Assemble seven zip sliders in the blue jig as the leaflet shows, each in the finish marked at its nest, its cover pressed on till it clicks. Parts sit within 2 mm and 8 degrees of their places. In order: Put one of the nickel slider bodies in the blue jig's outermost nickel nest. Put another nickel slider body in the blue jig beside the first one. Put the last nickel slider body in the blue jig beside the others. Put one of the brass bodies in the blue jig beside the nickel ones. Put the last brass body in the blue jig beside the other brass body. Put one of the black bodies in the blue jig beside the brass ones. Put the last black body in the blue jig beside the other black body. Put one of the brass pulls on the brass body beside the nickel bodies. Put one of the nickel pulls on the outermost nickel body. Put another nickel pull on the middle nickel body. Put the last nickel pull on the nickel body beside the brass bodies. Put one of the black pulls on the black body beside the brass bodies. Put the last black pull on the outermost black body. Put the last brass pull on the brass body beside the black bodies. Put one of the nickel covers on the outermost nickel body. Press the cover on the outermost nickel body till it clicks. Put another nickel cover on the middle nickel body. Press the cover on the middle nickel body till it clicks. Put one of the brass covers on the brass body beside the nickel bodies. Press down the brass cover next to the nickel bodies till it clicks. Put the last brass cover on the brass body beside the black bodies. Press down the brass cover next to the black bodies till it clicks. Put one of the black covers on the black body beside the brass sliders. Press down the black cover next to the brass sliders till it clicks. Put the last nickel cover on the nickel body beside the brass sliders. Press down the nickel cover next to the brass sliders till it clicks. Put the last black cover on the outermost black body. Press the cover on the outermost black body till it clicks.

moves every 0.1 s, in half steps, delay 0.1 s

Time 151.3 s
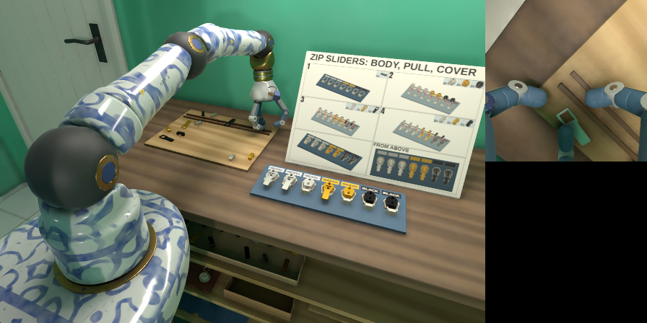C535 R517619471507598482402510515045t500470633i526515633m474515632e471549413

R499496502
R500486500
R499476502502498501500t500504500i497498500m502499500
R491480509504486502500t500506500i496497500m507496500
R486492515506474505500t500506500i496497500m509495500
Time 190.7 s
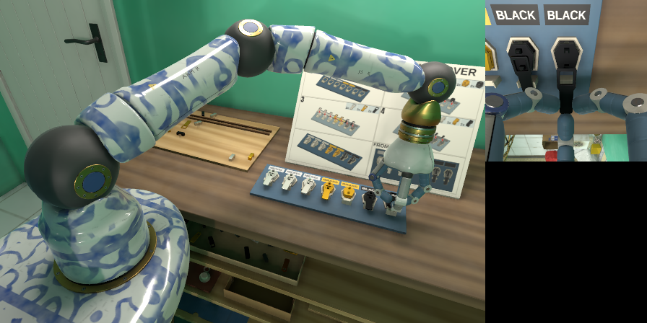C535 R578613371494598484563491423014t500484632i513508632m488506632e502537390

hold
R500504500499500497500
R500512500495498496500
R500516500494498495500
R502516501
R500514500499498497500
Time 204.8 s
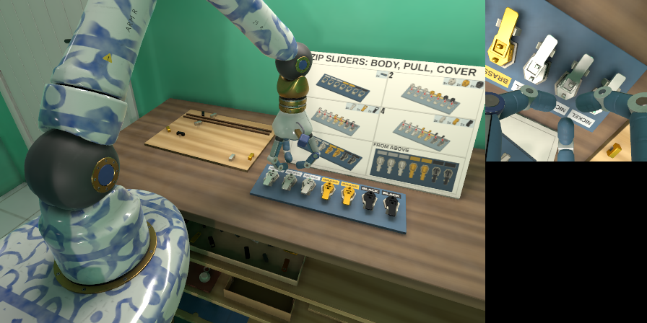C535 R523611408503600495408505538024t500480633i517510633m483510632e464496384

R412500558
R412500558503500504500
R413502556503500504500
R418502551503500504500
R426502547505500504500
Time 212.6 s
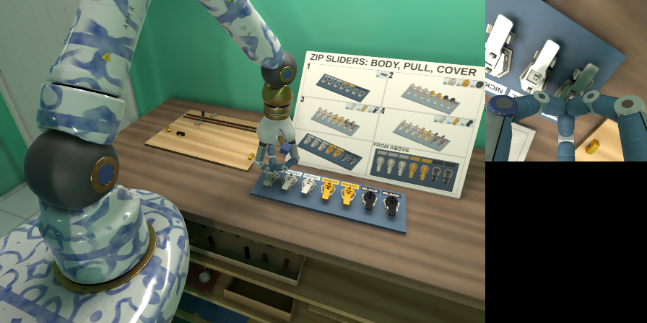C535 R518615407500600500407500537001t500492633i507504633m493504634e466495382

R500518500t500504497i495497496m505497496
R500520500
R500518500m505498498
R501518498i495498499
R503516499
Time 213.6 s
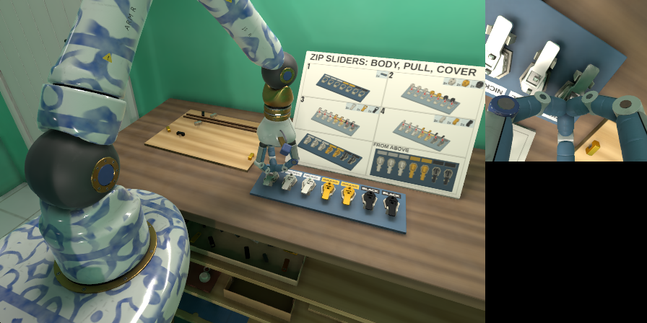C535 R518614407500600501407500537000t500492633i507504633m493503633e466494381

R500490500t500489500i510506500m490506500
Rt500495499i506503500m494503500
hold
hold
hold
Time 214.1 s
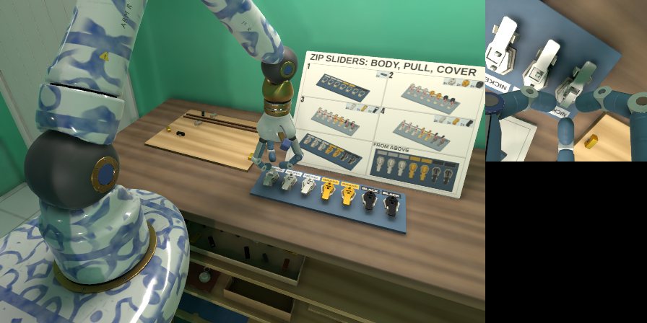C535 R518612407500600500407500537023t500480632i517510632m483510632e466493380

R489498514500506500500t500501500
R475498533500512500500t500503499i497498499m503499499e477504516
R462498551500514500500t500501500i499499500m501500500e467508522
R453498562500516500500t500502499i497498498m503498498e464508525
R446498571500518500500t500500501i500500501m500500501e460510527
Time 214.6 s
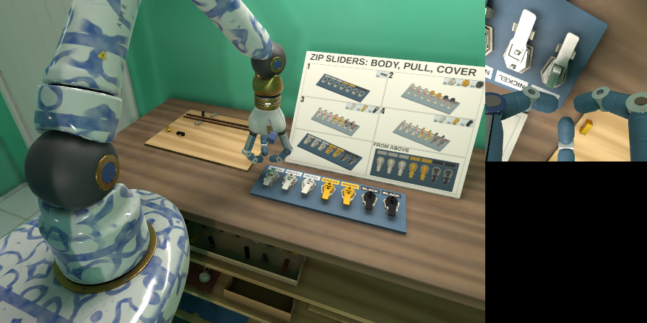C535 R512612415500600500411500545020t500482632i515509632m484509632e461494383

R441498576500520500500e457514528
R440498578502520501500i501501501e458516527
R440498578503518499500
R440498578500518500500
R439498580500518500500
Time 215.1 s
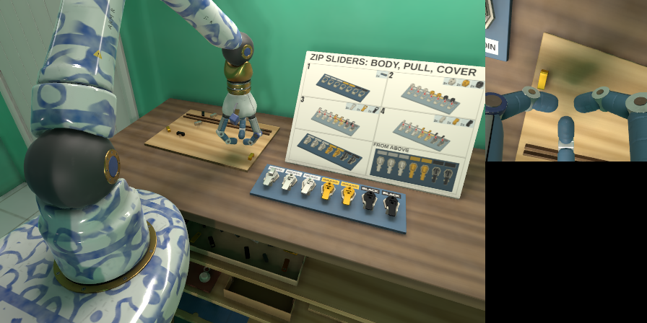C535 R495611437500600500421500561020t500482633i516509632m484509633e449498391

R440498578502518501500
R440498578502518501500
R440498578502518501500e464536529
R439498580502518501500
R440498578503518499500
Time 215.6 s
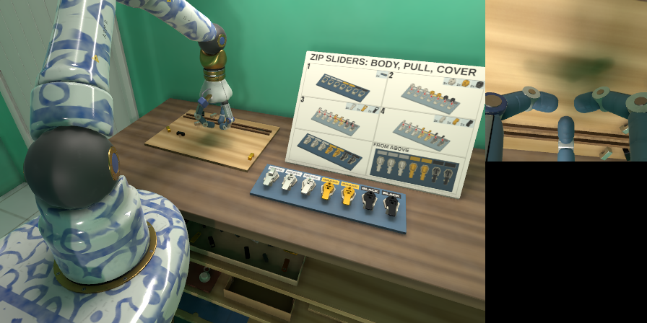C535 R476610461500600500434500575020t500482633i516509632m484509633e437509401

R441498576502518501500
R445500573502518501500
R451502565502518501500
R462504551502516501500
R475504534502512501500
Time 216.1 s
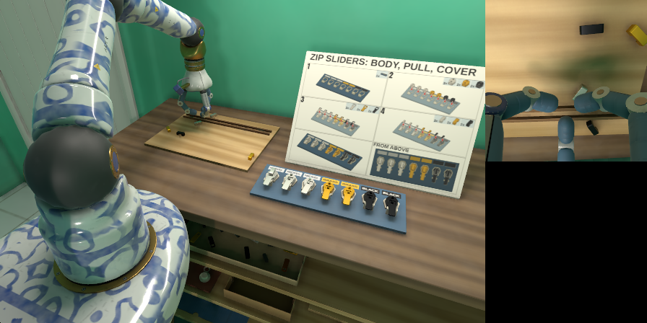C535 R463611478500600500447500585020t500482633i516509632m484509633e433519407

R487504518
hold
hold
hold
R500512500
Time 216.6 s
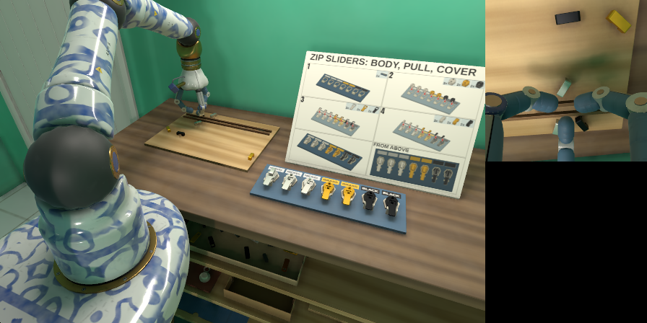C535 R460611481500600501450499587020t500482633i516509632m484509633e433523409

R498524499
R499532497e490514506
R499530497501500498500
R500524500
R500516500
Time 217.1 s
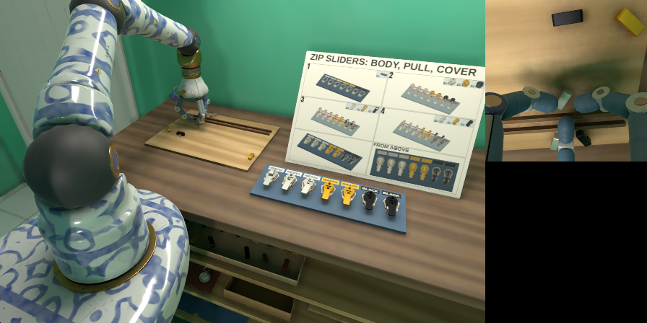C535 R460619481500600501450500587020t500482633i516509632m484509633e432526410

R501508498
hold
hold
Rt500503500i498499500m503498500
Rt500506500i496498500m505497500
Ri496498500
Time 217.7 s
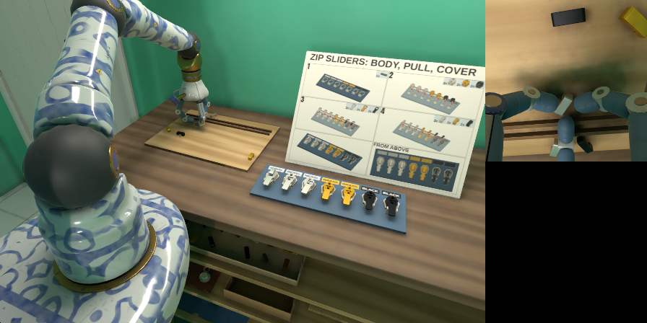C535 R460620481500600501450499587019t500483633i515509632m485509633e432526410

Rt500505500i496497500m505497500
Rt500500499i496497500m500500499
Ri495497500
Ri495496499
Rt500504498i498498497m504497498
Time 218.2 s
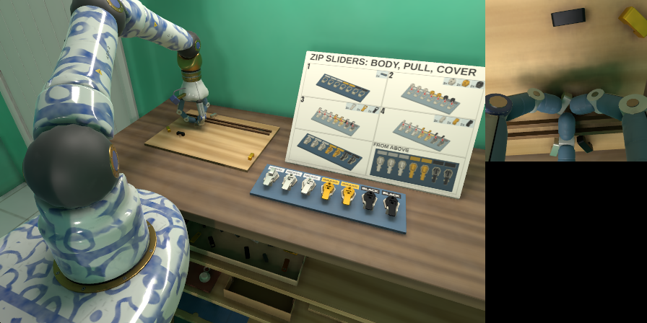C535 R460620481500600501450499587011t500486633i510507634m489507633e432526410

hold
hold
R500490500m502498499
R501478498
R510466489500498500500
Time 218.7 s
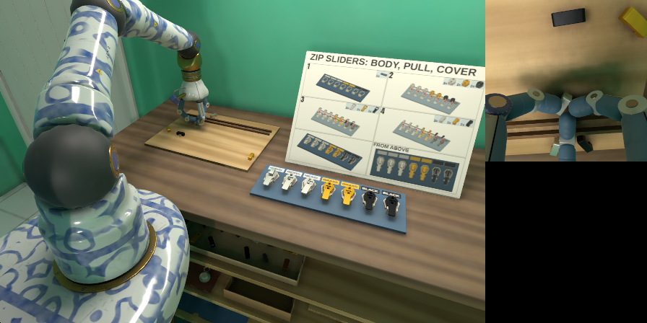C535 R460619481500600501450499587009t500486633i509507632m491507632e432526410

R521458475500496500500
R542466449500490500500
R562480428500484500500
R570490418497482501500
R569496416497480501500e527458471
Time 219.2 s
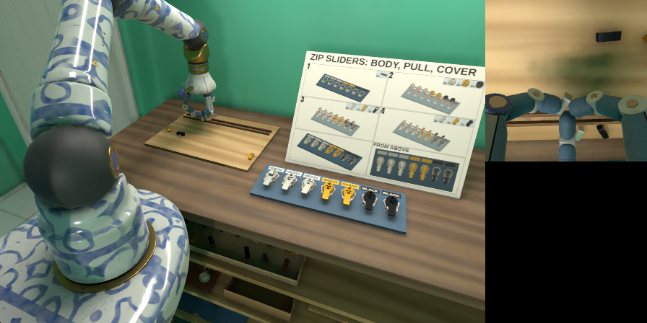C535 R469611471500600502444499583009t500486633i509507632m491507632e434514404

R569500416498480499500e527462471
R569500416498480499500e534464472
R571500417498480499500e537468474
R570500418498482499500
R569500418498482499500
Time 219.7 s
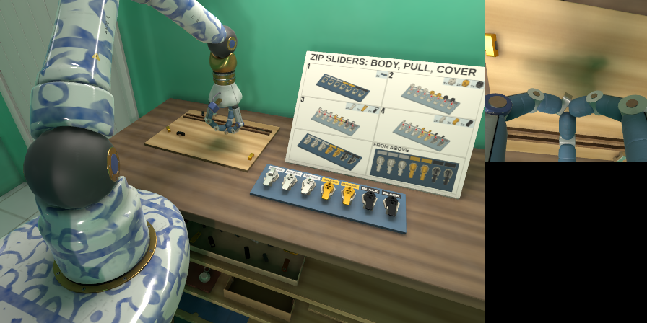C535 R489611448500600502429499570009t500486633i509507632m491507632e444502396

R570498418498482499500
R570498418498482499500
R569500418498480499500e542484473
R569500418500480500500e541488475
R568500419501482498500
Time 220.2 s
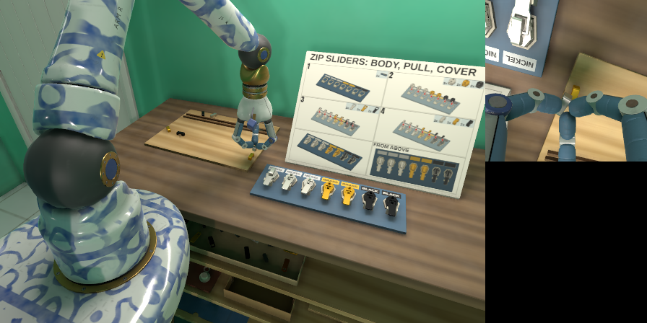C535 R509611425500600502417499556009t500486633i509507632m491507632e457496387

R564502427499482497500
R556504434498482499500
R545504448498484499500
R531504464498488499500
R516502481500494500500
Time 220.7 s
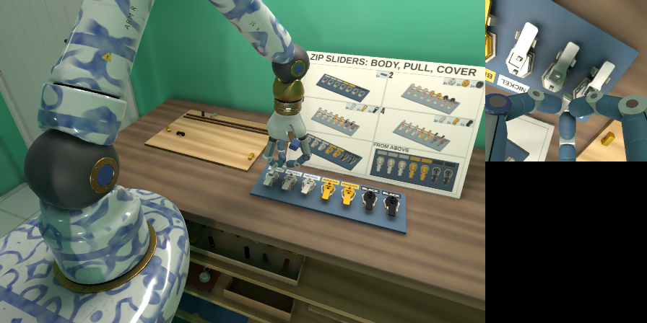C535 R526611405501600502408500540009t500486633i509507632m491507632e470495380

hold
R500500500
hold
R500500500499500497500
R508504497498500495500
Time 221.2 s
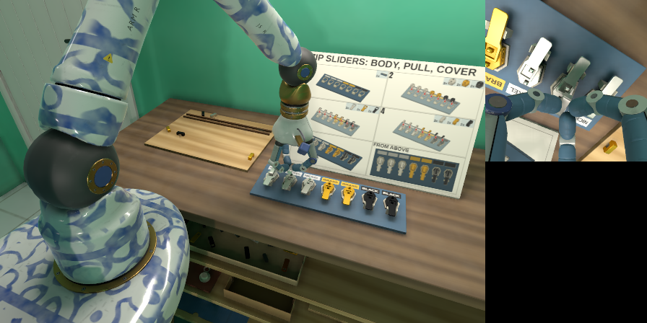C535 R527612403501600502408500538009t500486633i509507632m491507632e470494380

R516508494496500489500
R520516492495498487500
R512520493494498488500
R507518495496500489500
R503512499497500488500
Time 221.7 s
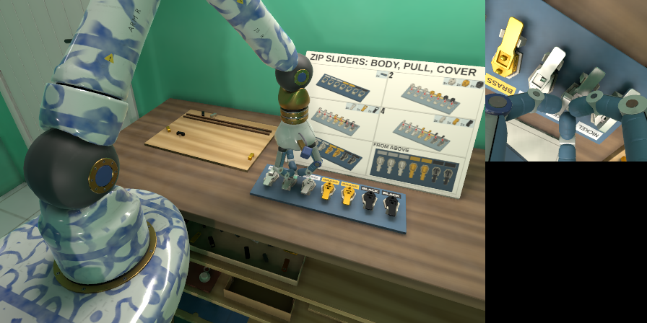C535 R531616402510599498408510537009t500486633i509507632m491507632e470497383

R496504503
R495500502499500497500
R497498501
R496500503
R497500501
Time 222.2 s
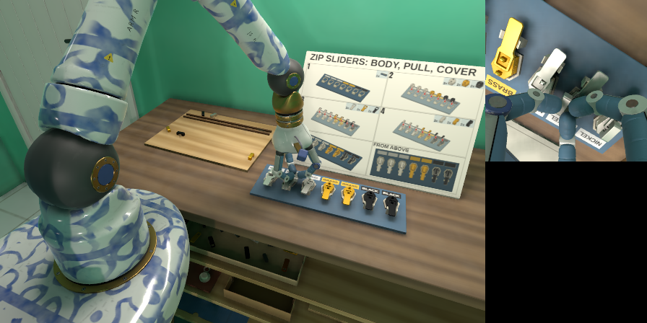C535 R531617402515599497408515537009t500486633i509507632m491507632e468497384

R500498500
R501492498
R498484499
R487480505
R478480509e473490500
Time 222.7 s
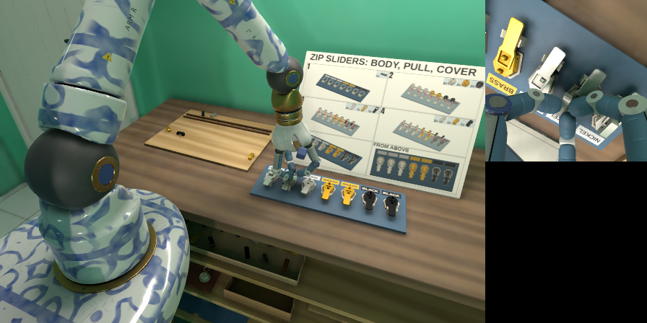C535 R530615402515599497408515537009t500486633i509507632m491507632e467496383

R483488507
hold
hold
R500506500499500497500
R500514500
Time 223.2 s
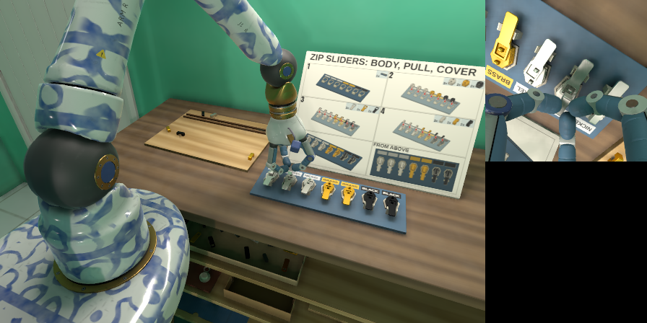C535 R527612403515599497408515537009t500486633i509507632m491507632e463494383

R500516500499500497500
R500514500
R498512499
R500508500
hold
